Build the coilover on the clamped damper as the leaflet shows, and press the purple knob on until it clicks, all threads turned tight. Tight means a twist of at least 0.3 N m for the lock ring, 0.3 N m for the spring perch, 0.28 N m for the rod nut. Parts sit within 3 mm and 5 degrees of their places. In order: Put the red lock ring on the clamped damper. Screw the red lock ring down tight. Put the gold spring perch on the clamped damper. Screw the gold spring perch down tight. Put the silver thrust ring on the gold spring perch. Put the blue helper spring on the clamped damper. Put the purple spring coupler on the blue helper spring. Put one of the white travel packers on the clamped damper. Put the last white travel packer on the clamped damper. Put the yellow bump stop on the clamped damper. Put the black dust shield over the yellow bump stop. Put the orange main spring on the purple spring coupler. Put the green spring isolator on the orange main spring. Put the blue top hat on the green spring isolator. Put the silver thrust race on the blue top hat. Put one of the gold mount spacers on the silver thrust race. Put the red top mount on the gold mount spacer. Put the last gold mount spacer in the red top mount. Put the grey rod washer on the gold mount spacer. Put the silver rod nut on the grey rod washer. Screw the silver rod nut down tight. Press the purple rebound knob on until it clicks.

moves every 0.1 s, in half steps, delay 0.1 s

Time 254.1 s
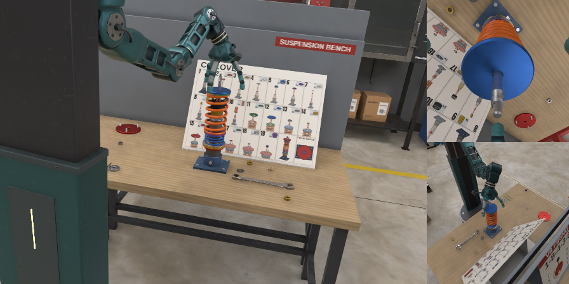C523 R518597611500600500400500492148t500415653i572542652m427542652e475573559

R470436515t500511500i489494500m510494500
R445458529502502500500t500510500i490494500m510494500
R420482541504502500500t500508500i490494500m510494500
R406508544504502500500t500506500i490494500m510494500
R402530541504502498500t500505499i490494500m510494500
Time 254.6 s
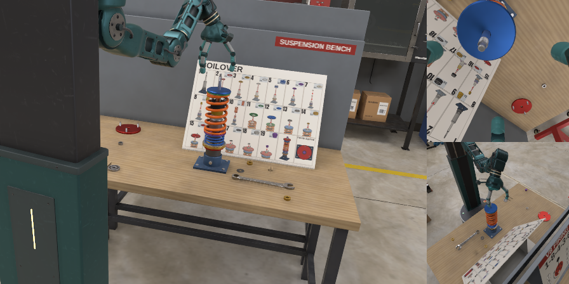C523 R507583617500600502400500493123t500429653i559534652m440535653e469564565

R403554529504504498500t500506499i490494500m510494500
R408570520504502500500t500507500i490494500m510494500
R411580510504502500500t500508500i490494500m510494500
R411582502504502498500t500509500i490494498m510494499
R410584494504500498500t500509500i490494493m510494494
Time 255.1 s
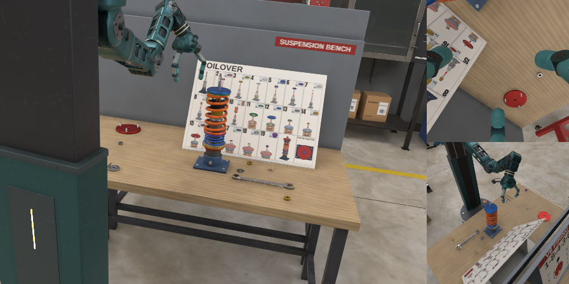C523 R484596624501600505400501495096t500438652i546526652m453527653e453575565

R411584488504500498500t500509500i490494489m510494490
R413584482504502498500t500509500i495497493m506497493
R416584474504502496500t500512495i496498493m504498493
R417582466504500496500t500512491i498499496m503498495
R417582460506500497500t500510490
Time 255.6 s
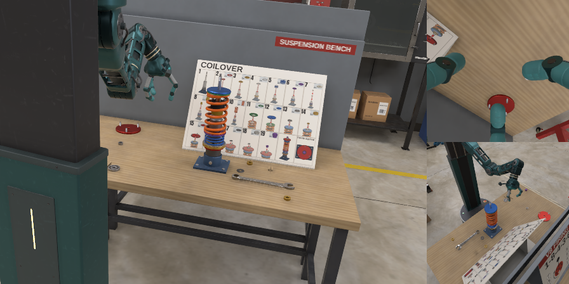C523 R458620621504599510400504497063t500454652i532518642m468519643e439593555

R420580453506500497500
R423578445507498495500t500503495
R428576435509498495500t500502500i498499499m502499499
R434574428509498495500t500502502i494496498m506497498
R441572420511498495500t500500499i500500501m499500500
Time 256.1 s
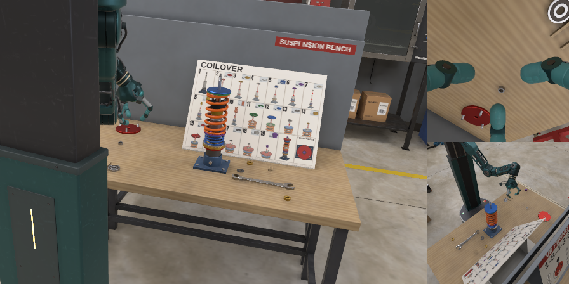C523 R437641607509598517400509496052t500465641i530517639m471517639e429609537

R448566415511498493500t500500497i502501500
R458560410513498493500i503502501m497502501
R468552415512496495500
R480538434508496497500
R490524457506498497500
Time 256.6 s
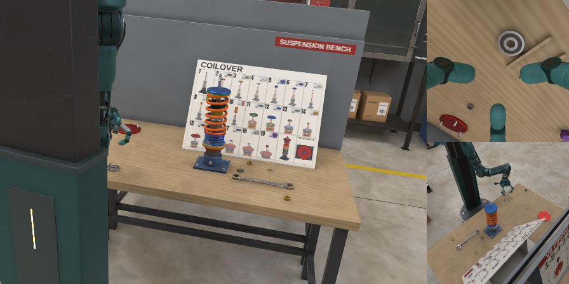C523 R424658585514595528401516496052t500465639i529517639m471517639e428621511

R496512480
hold
hold
hold
Rt500501501
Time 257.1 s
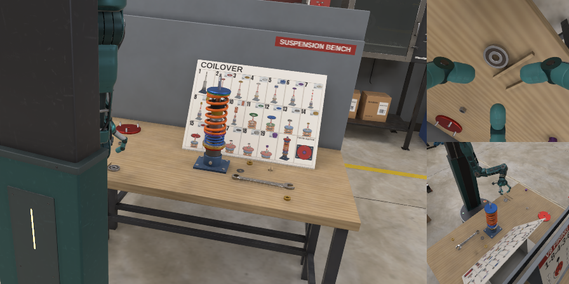C523 R423661579515594531402517495052t500465639i529517639m471517639e430623505

Rt500511506i498499505m502499505
Rt500531509i493496516m507496516
Rt500548505i488493520m512493520
Rt500557491i488493516m512493516
Ri489494507m511494507
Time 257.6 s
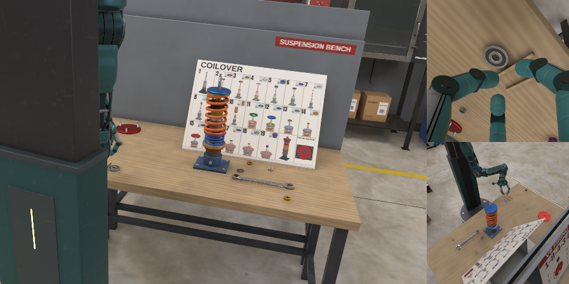C523 R423661579515594531402517495023t500502649i525514658m475514658e430623505

Rt500521490
hold
Rt500496503i495497496m505497496
Rt500484510i495497483m505497483
Rt500477512i499499463m501499463
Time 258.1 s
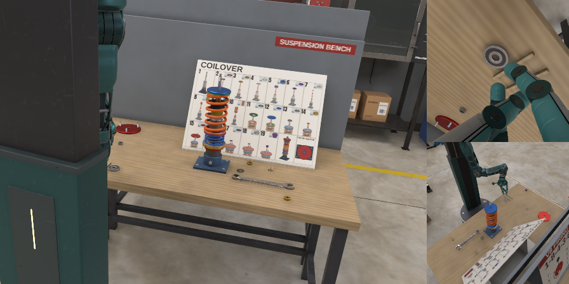C523 R423661579515594531402517495024t500530640i513508659m487508659e430623505

Rt500472513i505503457m495503457
Rt500482508i506504470m494504470
Rt500484508i503502484m497502484
Rt500493502i503502494m497502494
Ri502501496m498501496
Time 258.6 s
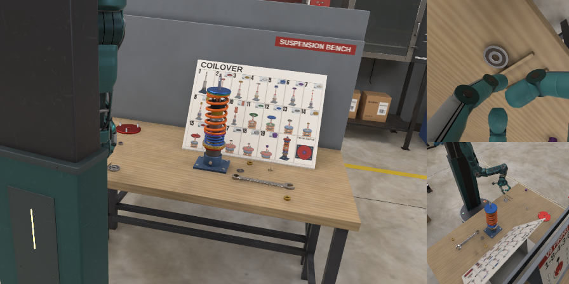C523 R423661579515594531402517495010t500504652i516509616m484509616e430623505

R500502502
R501512506
R505526511
R508542519
R510550523
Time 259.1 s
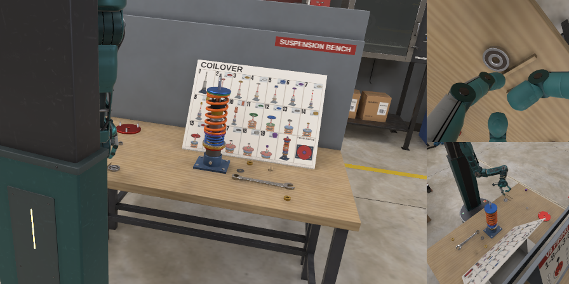C523 R424665581515594531402517495010t500500653i517510612m483510612e430623505

R510548521
R508540517500498502500
R507528513
R503518508500500500500
R502510504
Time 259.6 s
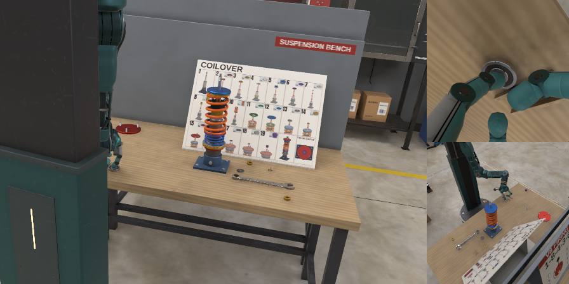C523 R426676586514594531402517494010t500500653i517510612m483510612e430622508

hold
hold
Rt500499500
R504502502
R509502507
R519502516t500498501
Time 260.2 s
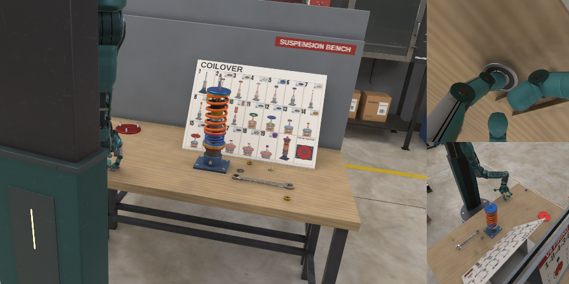C523 R426677586515594531402517495011t500501652i517510612m483510612e430622509

R524502520
R526500520
R524500518t500497502
R515494513
R507484507
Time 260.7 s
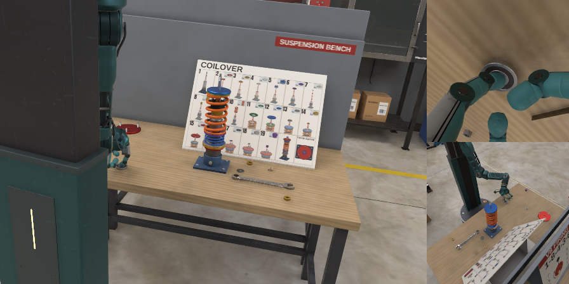C523 R432677591514594530402517495010t500500652i517510612m483510612e431621511

R499468494
R492452481t500501499
R485442468
R483440464
R485452468
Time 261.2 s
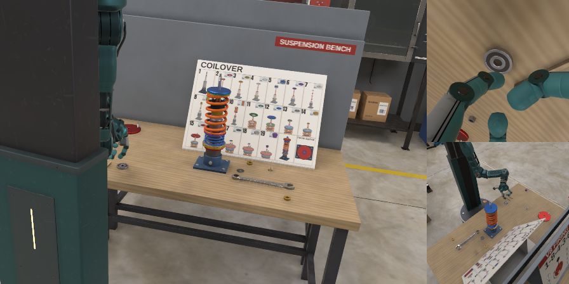C523 R431665587514594531402517495010t500500652i517510612m483510612e431622509

R490468479
R495484489
hold
hold
hold
Rt500496502i501501504m499501504
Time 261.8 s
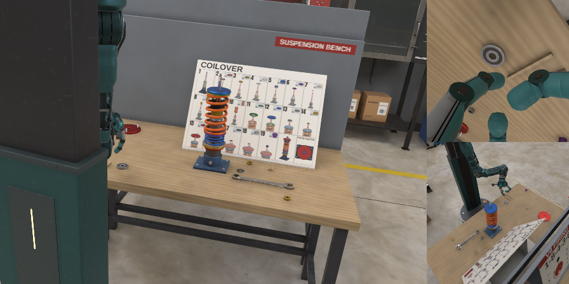C523 R429659583515594531402517495010t500500652i517510612m483510612e431622506

Rt500475508i509505522m491505522
Rt500451508i530517538m470517538
Rt500433501i544526535m456526535
Rt500441494i547527519m453527519
hold
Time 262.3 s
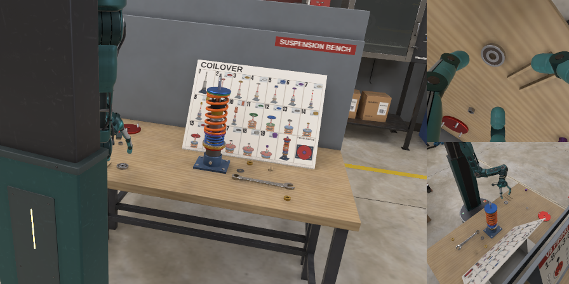C523 R429659583515594531402517495099t500443660i550529652m450529652e431622506

Rt500482494
Ri505503499m495503499
hold
R501504506496502502500t500505500i496497500m504497500
R505510514487506507500t500512500i490494500m510494500
